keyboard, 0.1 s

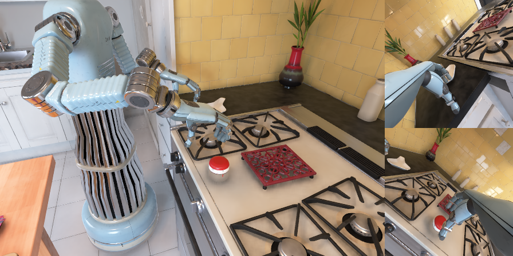R 30 374 549, -1 100 0, 91 1 43, 79, tips 16 41 127, 25 137 127, 6 137 127, -11 138 122, -27 141 106. L -40 458 992, 0 100 0, -100 0 2, 85, tips 16 -38 127, 25 -140 127, 6 -140 127, -11 -141 123, -27 -144 106. Camera 1428, 0 53 85, 100 0 0

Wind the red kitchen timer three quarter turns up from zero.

R> d12 f9 q2 x1 L> d1 f8 w1
